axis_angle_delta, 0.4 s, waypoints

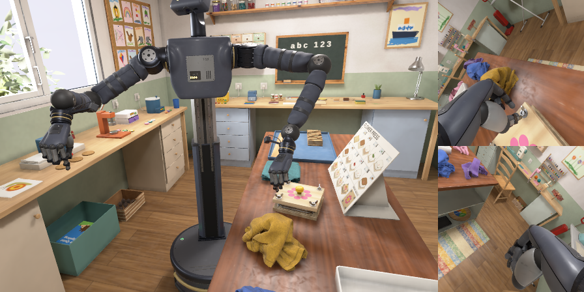R 578 -445 294, 0 -1 -100, 100 0 0, 0, tips 21 44 80, 17 48 125, 6 43 74, -10 40 66, -22 39 60. L 467 277 100, 11 11 -99, -70 71 0, 3, tips 15 -34 124, 16 -60 125, 6 -43 74, -10 -40 66, -22 -39 60. Base. Camera 1413 5 629, -94 4 -34, 6 100 -5

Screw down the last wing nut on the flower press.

right position: 0.0 0.0 0.0; thumb: 0.0 0.0 0.0; index: 0.0 0.0 0.0; middle: 0.0 0.0 0.0; ring: 0.0 -0.1 0.1; little: 0.0 0.0 0.0
left position: 0.1 -0.1 -2.3; rotation: 0.01 0.00 -1.00 2.5; gripper: 0.3; thumb: 0.0 -0.1 0.0; index: 0.0 0.0 0.0; middle: 0.0 0.1 0.0; little: 0.0 0.0 0.0
base: 0.0 0.0 0.0
